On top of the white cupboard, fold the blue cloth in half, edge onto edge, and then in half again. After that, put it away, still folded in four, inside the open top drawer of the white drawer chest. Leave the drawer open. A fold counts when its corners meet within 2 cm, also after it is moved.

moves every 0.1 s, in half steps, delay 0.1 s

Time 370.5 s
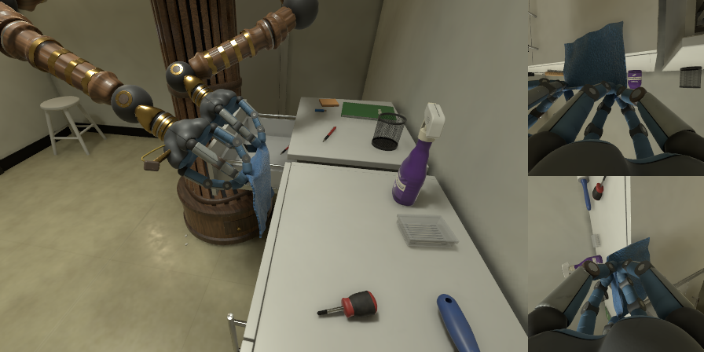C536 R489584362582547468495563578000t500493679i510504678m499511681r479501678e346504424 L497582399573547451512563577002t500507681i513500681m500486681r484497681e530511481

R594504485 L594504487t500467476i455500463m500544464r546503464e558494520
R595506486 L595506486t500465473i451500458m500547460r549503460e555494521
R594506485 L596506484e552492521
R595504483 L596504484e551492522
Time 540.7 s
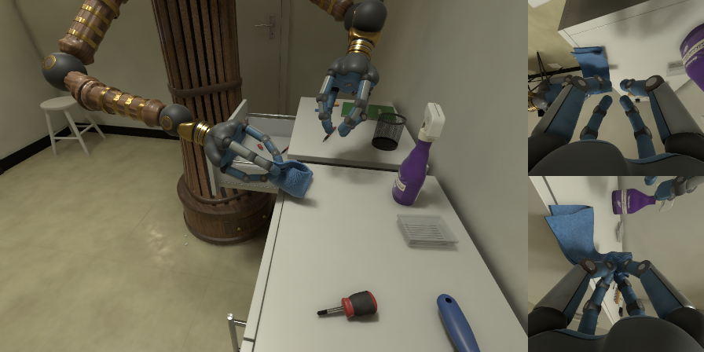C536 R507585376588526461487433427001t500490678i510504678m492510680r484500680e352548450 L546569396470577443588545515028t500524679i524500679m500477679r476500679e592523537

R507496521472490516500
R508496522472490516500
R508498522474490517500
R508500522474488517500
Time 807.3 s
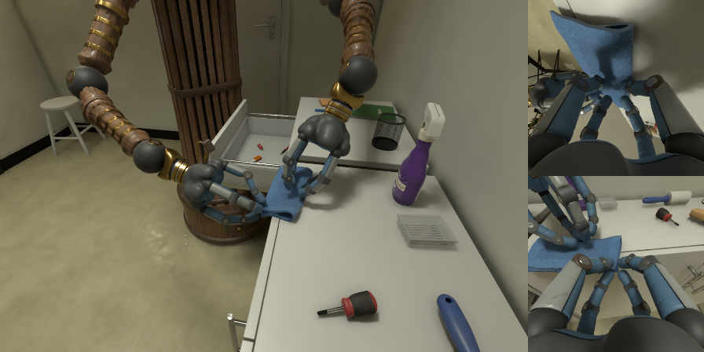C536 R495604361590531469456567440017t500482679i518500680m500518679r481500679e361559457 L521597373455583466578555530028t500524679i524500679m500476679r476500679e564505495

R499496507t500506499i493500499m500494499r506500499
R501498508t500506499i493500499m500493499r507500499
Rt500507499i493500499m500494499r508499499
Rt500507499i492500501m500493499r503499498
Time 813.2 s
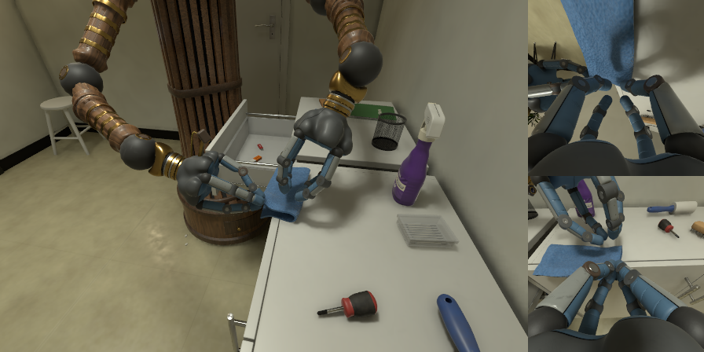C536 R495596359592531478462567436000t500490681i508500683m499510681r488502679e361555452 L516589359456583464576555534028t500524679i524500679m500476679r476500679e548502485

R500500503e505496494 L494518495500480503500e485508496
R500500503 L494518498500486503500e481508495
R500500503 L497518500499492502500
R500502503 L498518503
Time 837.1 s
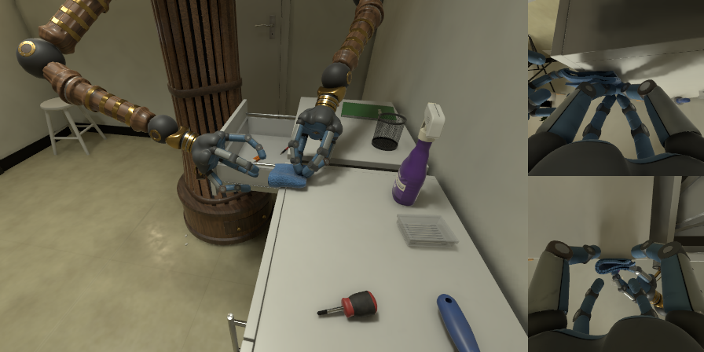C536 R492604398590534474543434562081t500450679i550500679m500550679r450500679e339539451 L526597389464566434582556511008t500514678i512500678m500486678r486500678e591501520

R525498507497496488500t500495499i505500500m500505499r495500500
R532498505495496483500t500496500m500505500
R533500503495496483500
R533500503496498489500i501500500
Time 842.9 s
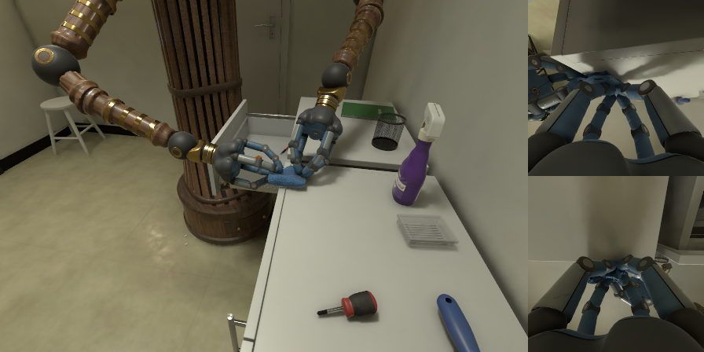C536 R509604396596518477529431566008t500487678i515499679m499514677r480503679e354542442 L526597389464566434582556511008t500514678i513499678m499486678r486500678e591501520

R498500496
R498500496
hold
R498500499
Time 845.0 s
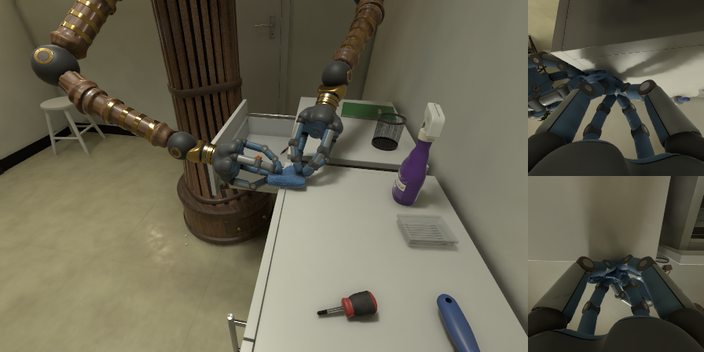C536 R508604396596518476529431566007t500487678i515499679m499514676r480503679e353542442 L527595389464566434582556511008t500514678i513500678m500487678r486500678e591500520

R502480504502500501500 L524436519503500500500t500502501i503500501m500497501r498500501
R502460504500500503500 L535430527507500498500e519402502
R501454506499500504500 L529444528507500495500r498500500e513414500
R498472506500500503500 L512472517t500501500e502456497
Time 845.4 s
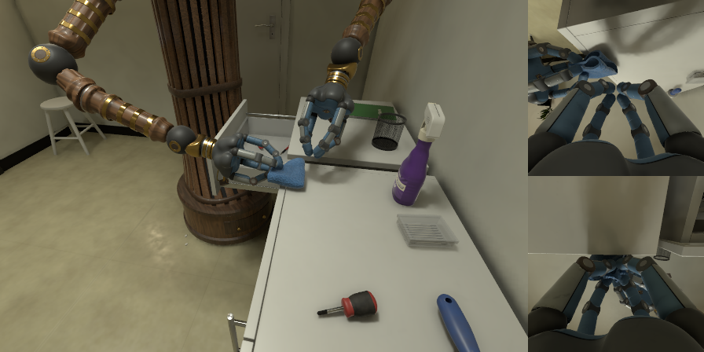C536 R508598396595519476530431566007t500487678i514499679m499514676r480503679e352541443 L533581393466568435583554513012t500516679i516500679m499484679r484500679e596486522

L501494508e498488496
Le497498495
hold
L498498503
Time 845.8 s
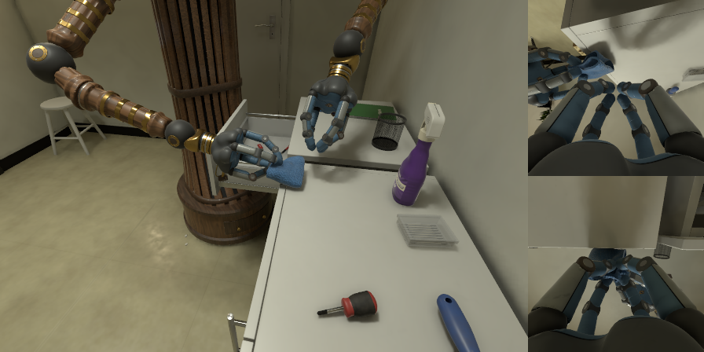C536 R508596396595520477531431566007t500487678i514499679m499514676r480503679e350541444 L534580394466569436584553513013t500516679i516500679m499484679r483500679e596481523

hold
L499496504
R499484504 L507484511501498498500
R498466506500498503500 L518468519507496495500
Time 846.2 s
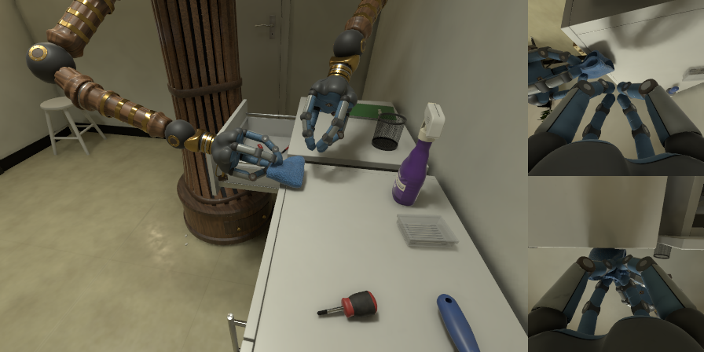C536 R508596396595520477531431566007t500487678i514499679m499514676r480503679e350541444 L534579394466569436584553513013t500516679i516500679m499484679r483500679e596481523

R489450517501494508500 L526454525508496493500
R478438534501490511500 L526448528509496492500
R469442549503484512500 L525454527509498492500e500440503
R460458563502480514500 L518466522507498495500e499454502
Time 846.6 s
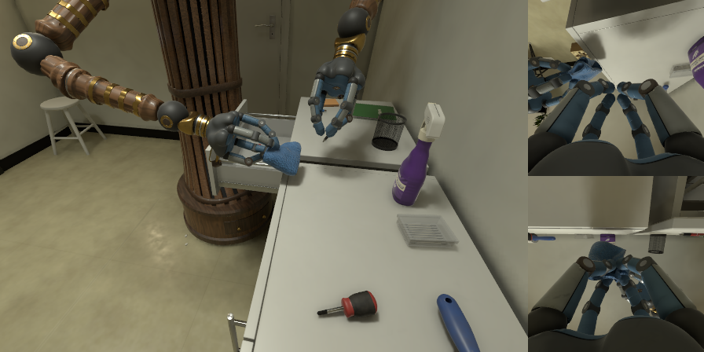C536 R505585402595526482532432567007t500487678i514499679m499514676r480503679e344535443 L540570399472574439586547519013t500516679i516500679m499484679r483500679e599471526

R457468571502476514500 L510480513504498498500
R457470573502474514500
R461474576500474516500m501462470
R467478581500474516500
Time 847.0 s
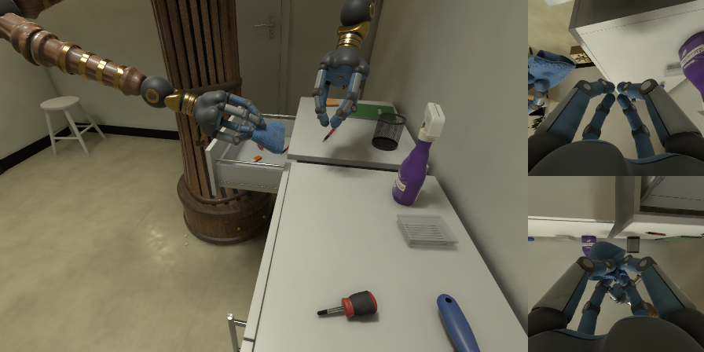C536 R495578417593537498528435571007t500487678i514499679m499514676r480503679e337509432 L542567401474576441586546521013t500516679i516500679m499484679r483500679e599464527

R477482584499470514500
R486490586497466513500r543497466
R496498586496464512500
R502502585496464512500e615394438 Le498506496
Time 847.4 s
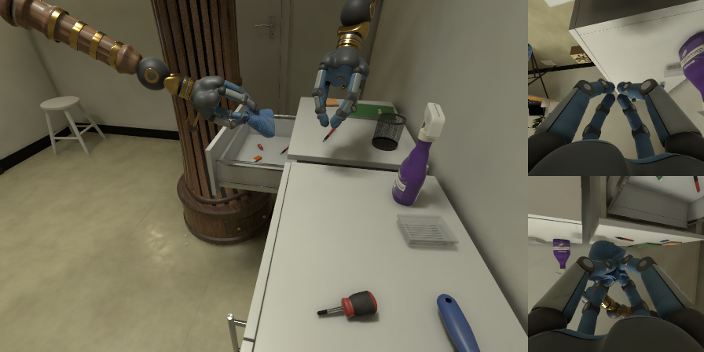C536 R490576436587547517518438577007t500487678i514499679m498513676r481502679e343484422 L542567401474576441586546521013t500516679i516500679m499484679r483500679e599464527

R505502588496464512500
R505502588496464512500r543498466
R509508586497464513500
R512514581497466513500
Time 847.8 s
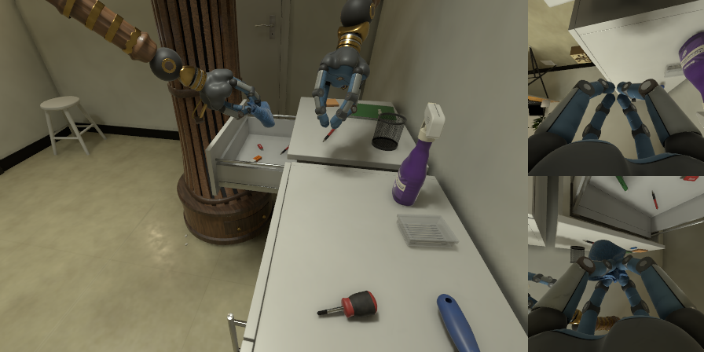C536 R491577455576554536503442581006t500488678i514499679m498513676r481502679e364466411 L542567401474577441586546521013t500516679i516500679m499484679r483500679e599464527

R519526579494470511500
R525538575491476511500
R528548571491480511500
R532552566493482509500
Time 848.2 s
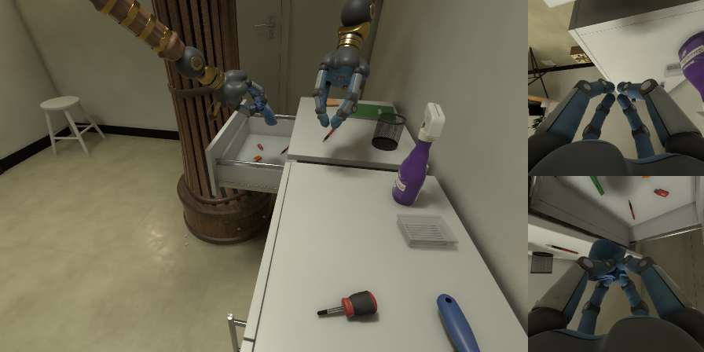C536 R495584472562562548491445583006t500488678i514499679m498513676r481502679e386463406 L543567401474577441586546521013t500516679i516500679m499484679r483500679e599464527

R531550558493484509500
R527544549494486508500
R521536542495488506500
R516526531495490503500
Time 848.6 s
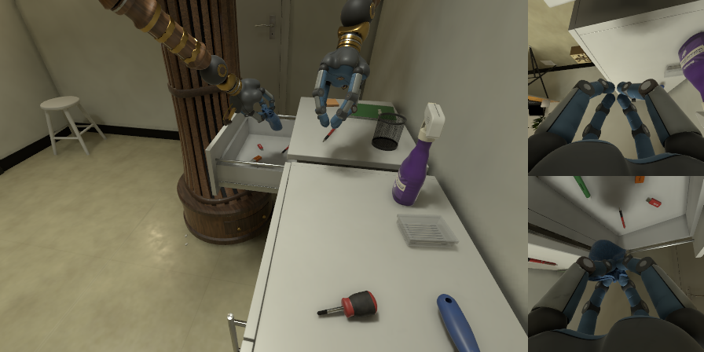C536 R502596484553567552485448584006t500488678i514499679m497513676r481502679e404473404 L543567401474577441586546521013t500516679i516500679m499484679r483500679e599464527

R510514520496494502500
hold
hold
hold
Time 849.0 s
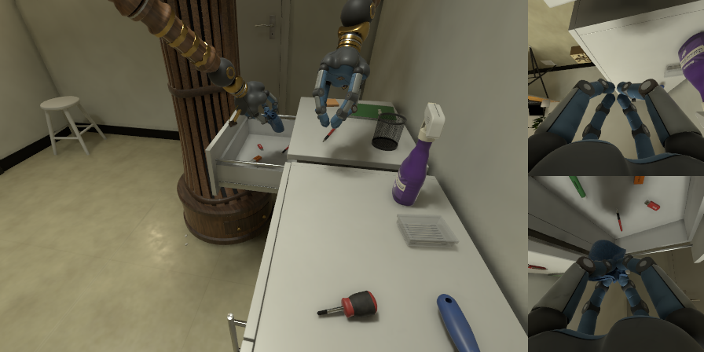C536 R504599487550569552483449584006t500487678i514499679m497513676r481502679e411476405 L543567401474576441586546521013t500516679i516500679m499484679r483500679e599464527

hold
R499500502
hold
R497500500
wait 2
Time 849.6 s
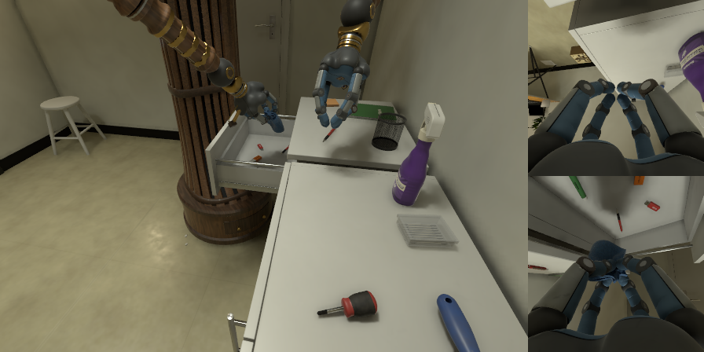C536 R504599487550569552483449584006t500487678i514499679m497513676r481502679e411476405 L543567401474576441586546521013t500516679i516500679m499484679r483500679e599464528

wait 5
R503518505
R508538509499502502500
R511552511
R514560511500502500500
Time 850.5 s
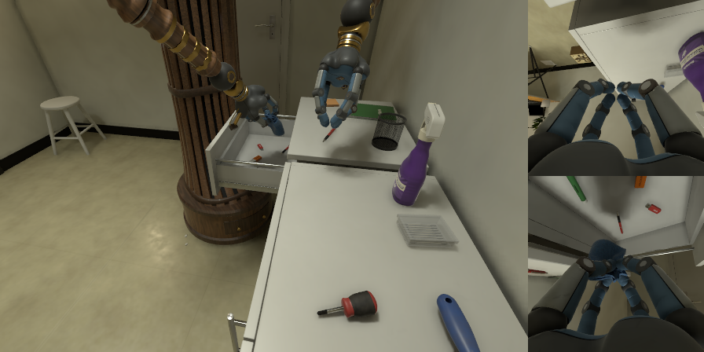C536 R505603488550569552483449584006t500487678i514499679m497513676r481502679e412481405 L543567401474576441586546521013t500516679i516500679m499484679r483500679e599464527

R516566512
R516568512498502499500
R513568513
R510566510499502502500
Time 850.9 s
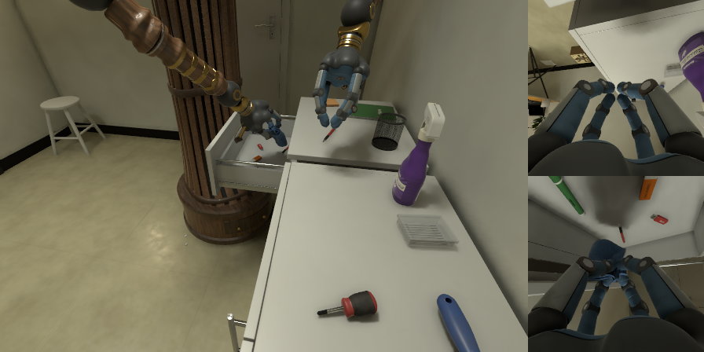C536 R508618490551569551484449584006t500487678i514499679m497513676r481502679e414496407 L543567401474576441586546521013t500516679i516500679m499484679r483500679e599464527

R505566504499502502500
R498568499
R489562491
R481552485
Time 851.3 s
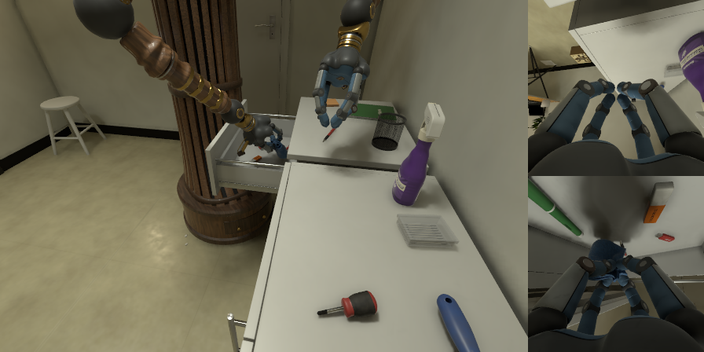C536 R510633491551569551486448585006t500487678i514499679m497513676r481502679e417509411 L543567401474576441586546521013t500516679i516500679m499484679r483500679e599464527

R481538485
R489526489e496514505
R491520493
R491520493
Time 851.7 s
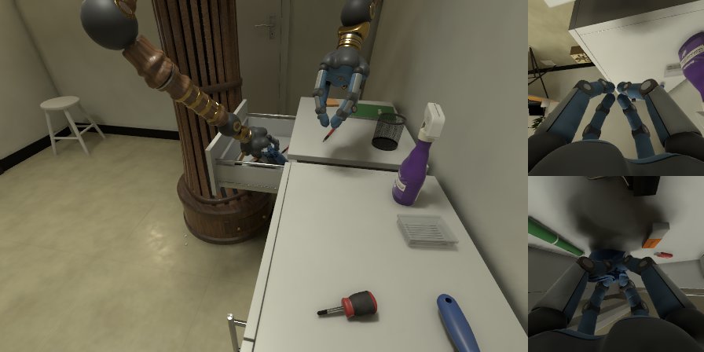C536 R507642488552569551486449585006t500487678i514499679m497513676r481502679e416514413 L543567401474576441586546521013t500516679i516500679m499484679r483500679e599464527

R491518495e491516505
R496512499e493514505
R498506499e500508503
Re507500501
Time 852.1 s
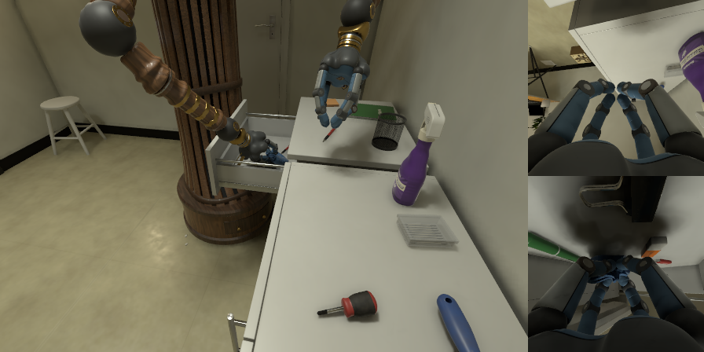C536 R505646486552569550486449585006t500487678i514499679m497513676r481502679e413517414 L543567401474576441586546521013t500516679i516500679m499484679r483500679e599464527

hold
hold
Rr543498467
R499500502t500522484i467501473m503470477r535498474
Rt500501495i491501490m503494493r512498490
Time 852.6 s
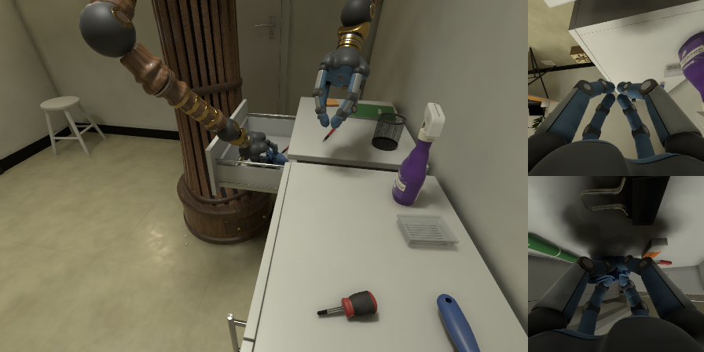C536 R505646486552569550486449585006t500487678i514499679m497513676r481502679e413517414 L543567401474576441586546521013t500516679i516500679m499484679r483500679e599464527

Rt500480500i517501499m503518502r488498499
Rt500476502i523501501m503524504r482498501
Rt500477502i524501502m502526505r482499501
Rt500488501i514501502m500514502r488499501
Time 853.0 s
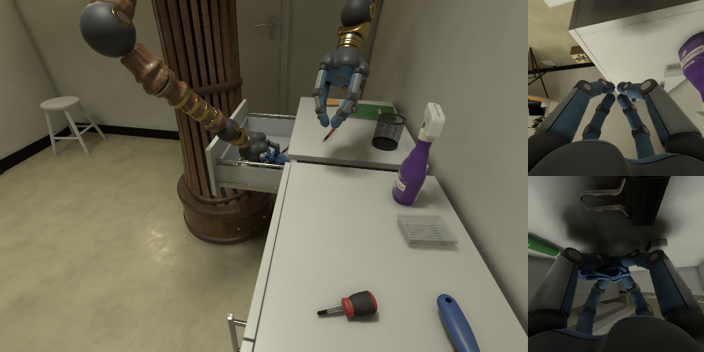C536 R505646486551569550486449585045t500466679i531500678m500531678r468500678e413517414 L543567401474576441586546521013t500516679i516500679m499484679r483500679e599464527

Rt500498500i504500500m500504500r497500500
Rt500503500i497500500m500496499r502500500
Rt500509497i488500496m500487496r512500496
Rt500515494i479500491m500478491r521500491
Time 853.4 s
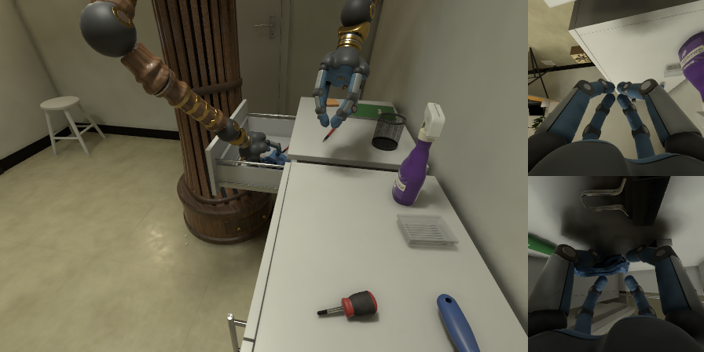C536 R505646486551570550486449585056t500462679i538500678m500537678r462500678e413517414 L543567401474576441586546521013t500516679i516500679m499484679r483500679e599464527

Rt500515494i479500491m500479491r521500491
R499500502t500506498i491500497m500491497r509500497
Rt500499502i502500503m500502503r499500503
Rt500496503i506500504m500506504r495500504
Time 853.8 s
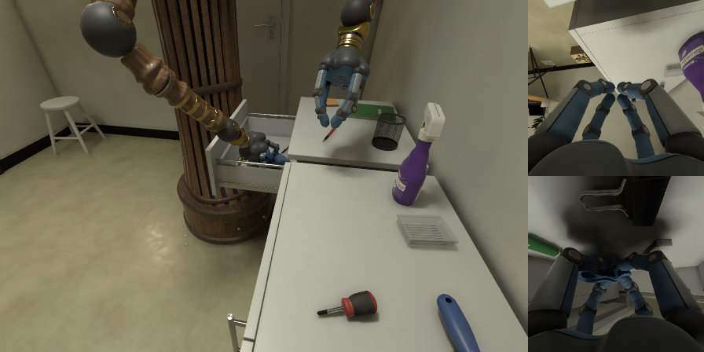C536 R505646486551570550486449585025t500475674i520500672m500519672r479500672e413517414 L543567401474576441586546521013t500516679i516500679m499484679r483500679e599464527

Rt500497503i507500504m500506504r495500504
Rt500498502i505500503m500505503r495500503
R499498502t500499501i504500502m500504502
Ri502500502m500503502
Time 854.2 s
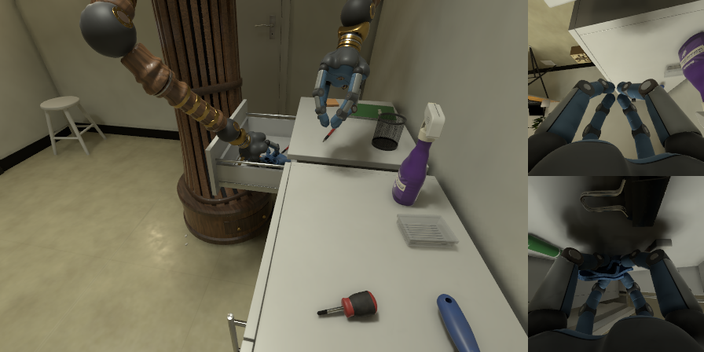C536 R505646486551570550486449585035t500470678i527500676m500525676r473500677e413517414 L543567401474576441586546521013t500516679i516500679m499484679r483500679e599464527

Rr498500501
R499496502t500499501i502500501
hold
R500498500m500501500
hold
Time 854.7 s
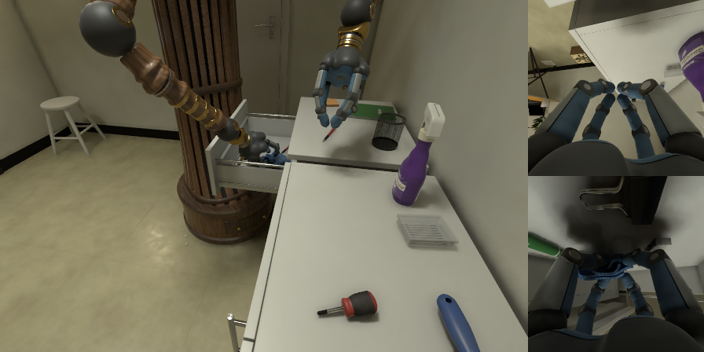C536 R505646486551570550486449585039t500469679i530500678m500528678r471500678e413517414 L543567401474576441586546521013t500516679i516500679m499484679r483500679e599464527

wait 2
R500498500
R500498497r499500501
R499498494
R496498492499500502500
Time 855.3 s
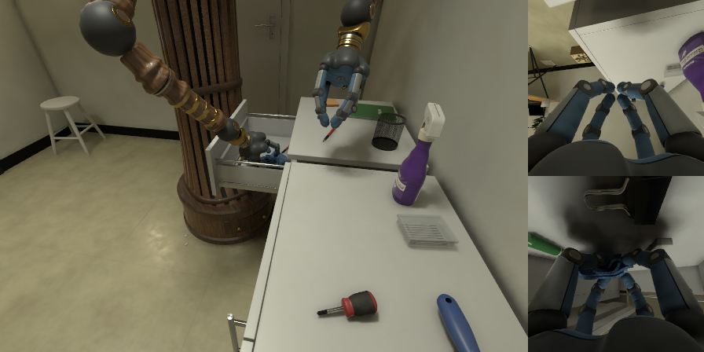C536 R505646485551570550486449585040t500469679i530500678m500529678r471500678e413517414 L543567401474576441586546521013t500516679i516500679m499484679r483500679e599464527

R493500492498500503500
R492500491496500502500e501494498
R491498493496500502500e497496498
R492498494498500503500e500494497
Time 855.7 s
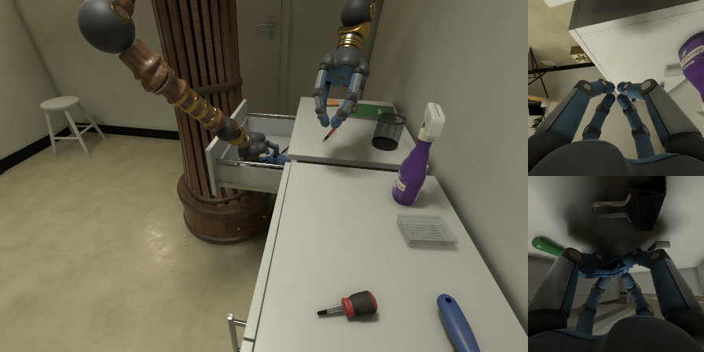C536 R504646483550571549487451586040t500469679i530500678m500529678r470500679e414515413 L543567401474576441586546521013t500516679i516500679m499484679r483500679e599464527

R493498492496500505500e502492497
R491498488495500503500e500490497
R490498487495500503500e501488496
R490496484e501488496
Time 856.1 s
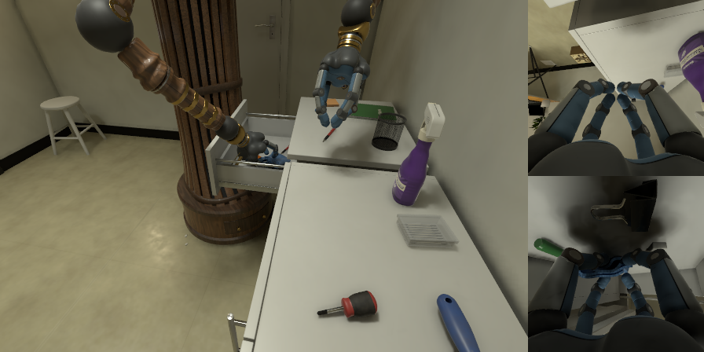C536 R503646483549573548488452587040t500469679i530500678m500529678r470500679e413514413 L543567401474576441586546521013t500516679i516500679m499484679r483500679e599464528

R490496484495498503500e501488496
Re498490496 L497498500
Re498492496
R491496485498496503500e492494497
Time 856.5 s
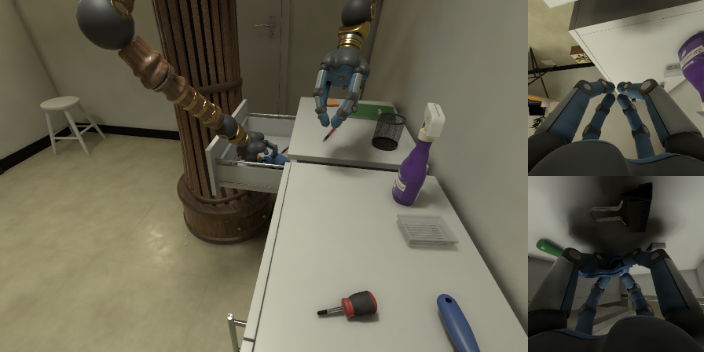C536 R503646483550574546490452587040t500469679i530500678m500529678r470500679e414513413 L543567401474576441586546521013t500516679i516500679m499484679r483500679e599464528

Re484500498
hold
hold
R493496492e482506501
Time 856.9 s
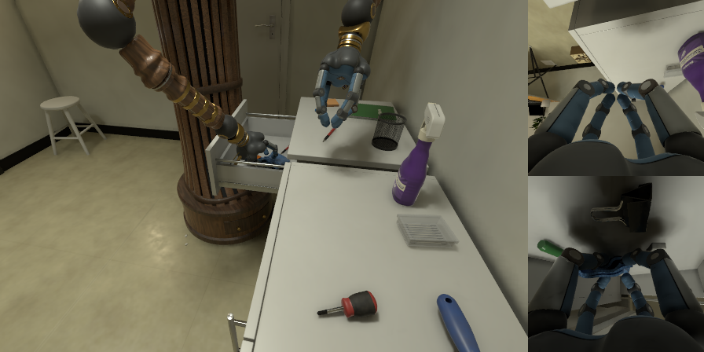C536 R503646483549574546490452587040t500469679i530500678m500529678r470500679e415513412 L543567401474576441586546521013t500516679i516500679m499484679r483500679e599464528

R495496496498496503500e478512503
R501496498498498503500e475516503 L496500502
R502498504498500503500e455534508
R506496512497502500500e405574524
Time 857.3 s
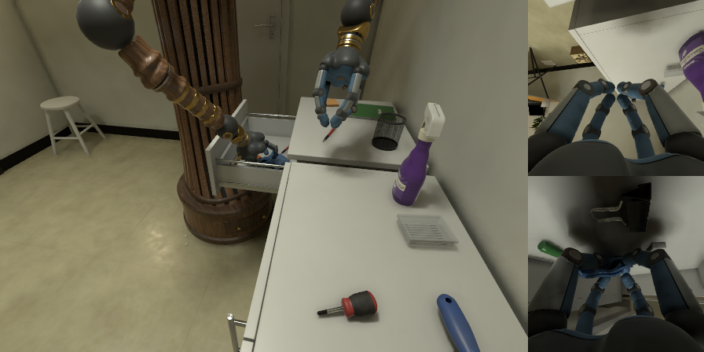C536 R503646482549574546492452587040t500469679i530500678m500529678r470500679e414513413 L542567401474576441586546521013t500516679i516500679m499484679r483500679e599464527

R505488522498498496500e426562529 L496498499
R502488537499490494500e496518512
R505498522503500500500e504514508
R509500512e503510505
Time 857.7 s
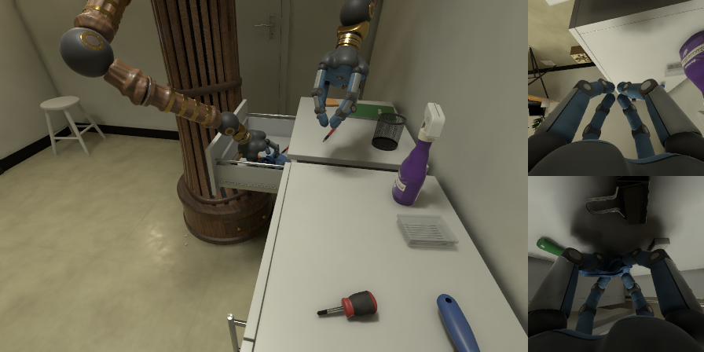C536 R505646484551575542495453588040t500469679i530500678m500529678r470500679e393530420 L542566401474577441587545521013t500516679i516500679m499484679r483500679e599464527

Re503504502 L498498503
R499498504e504498498
Re505496497 L496498502
R499498502498502499500e507496498
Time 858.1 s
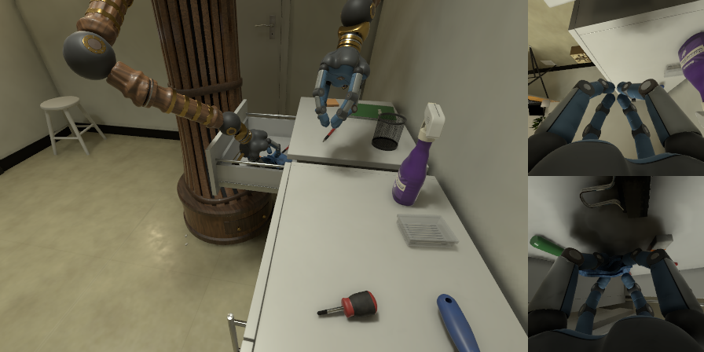C536 R506646485551575543495453588040t500469679i530500678m500529678r470500679e393532421 L543567401474576441586546521013t500516679i516500679m499484679r483500679e599464527

Re508496496
hold
hold
hold
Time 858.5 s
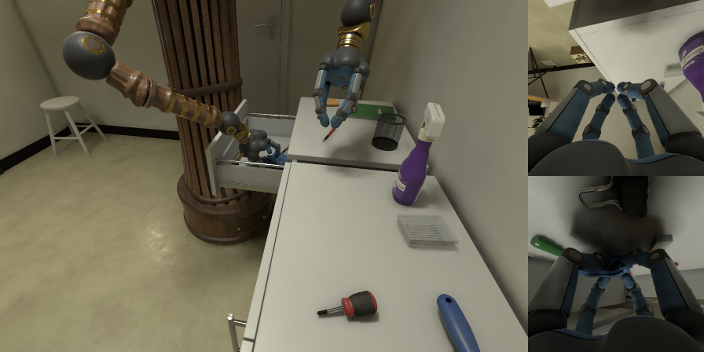C536 R506646485551575542496453588040t500469679i530500678m500529678r470500679e393532421 L543567401474576441586546521013t500516679i516500679m499484679r483500679e599464527

R498498503t500499500i501500501m500501501r499500500
R498496503498500499500t500493500i507500501m500508501r493500500
R498494503497500498500t500485500i515500501m500516501r484500500
R498494503497500498500t500483500i518500500m500519500r482500500
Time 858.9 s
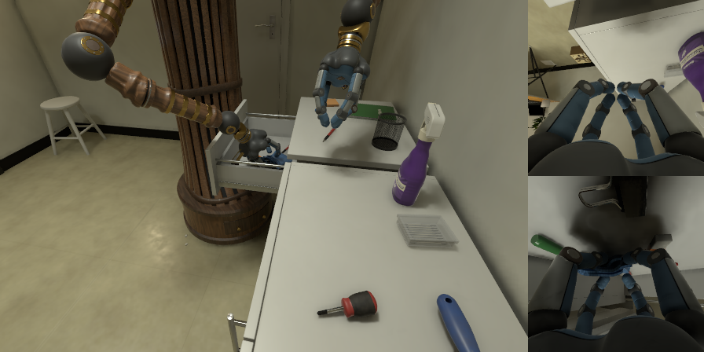C536 R506646485552575541496454589049t500465679i534500679m500533679r466500679e392532422 L543567401474576441586546521013t500516679i516500679m499484679r483500679e599464528

R496494505497500498500
R498494506497498498500t500495500
R498492506497498498500
R498492503495500496500
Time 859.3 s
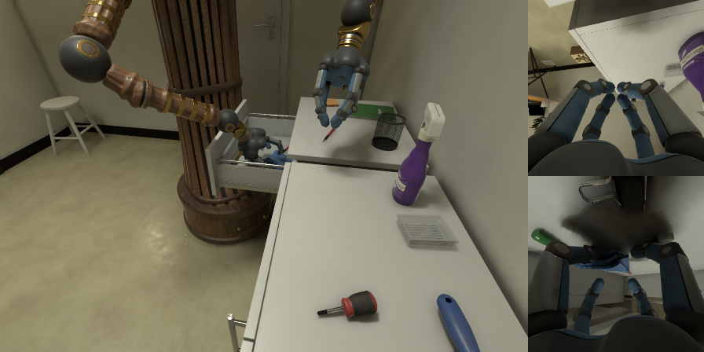C536 R505644486553575540494456590080t500450679i549500679m500549679r451500679e388534423 L543567401474576441586546521013t500516679i516500679m499484679r483500679e599464528

R496494505495500496500
R496494505497500498500
R498494503497500498500
R499494504
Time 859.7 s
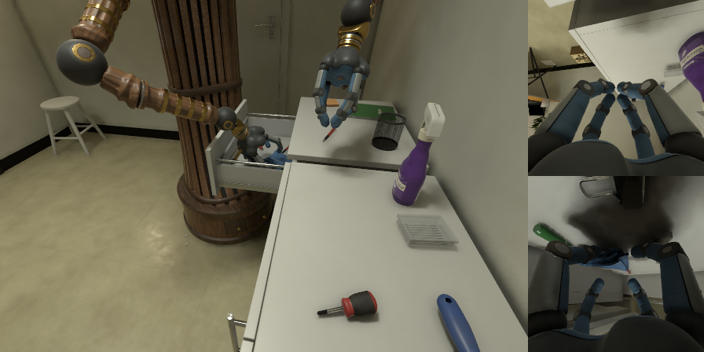C536 R505643486555575538493459591080t500450679i550500679m500550679r451500679e384537426 L543567401474576441586546521013t500516679i516500679m499484679r483500679e599464528

R498496503496500499500
R498496503
hold
hold
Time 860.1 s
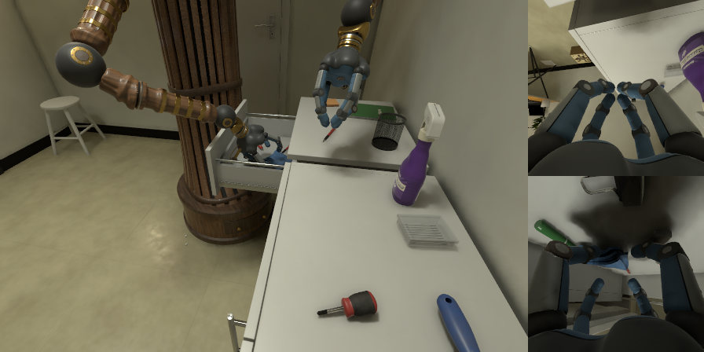C536 R505642487555575536493461592080t500450679i550500679m500550679r451500679e381539428 L543567401474576441586546521013t500516679i516500679m499484679r483500679e599464527

hold
R497498500t500494500i506500500m500506500r494500500
R496496499500500503500t500492500i508500500m500508500r492500500
R494494501501500506500t500494500
R494494501499500507500
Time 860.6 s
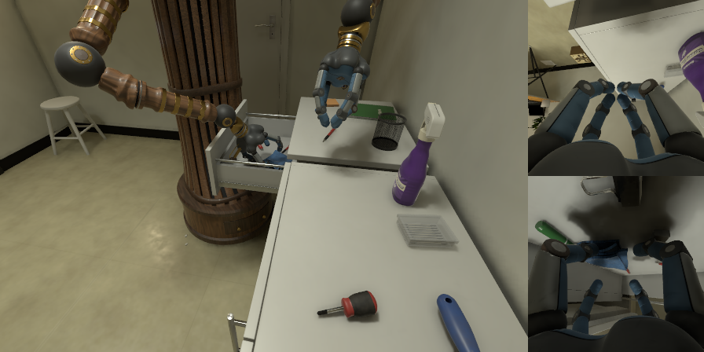C536 R504642486554576536493461592092t500444679i556500679m500556679r445500679e381538427 L543567401474576441586546521013t500516679i516500679m499484679r483500679e599464527

R494494498
R494496498499500504500
R494496501501500506500
R496496502501500506500
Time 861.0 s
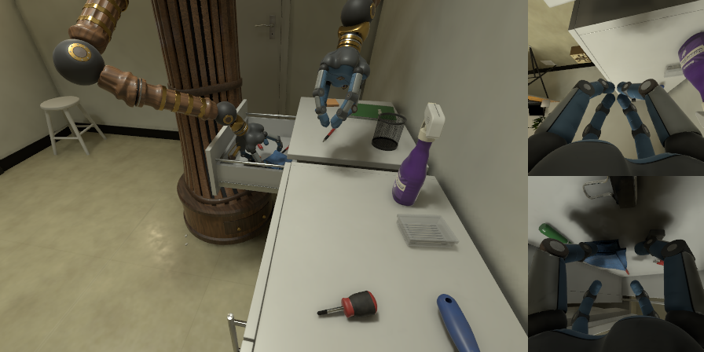C536 R503641486551578536495461592096t500443679i558500679m500558679r443500679e382537426 L543567401474576441586546521013t500516679i516500679m499484679r483500679e599464527

R497496500
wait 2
R499500502
R499498502t500503500i497500500m500497500r503500500
R500494503500498500500t500508500i491500500m500492500r508500500e516486490
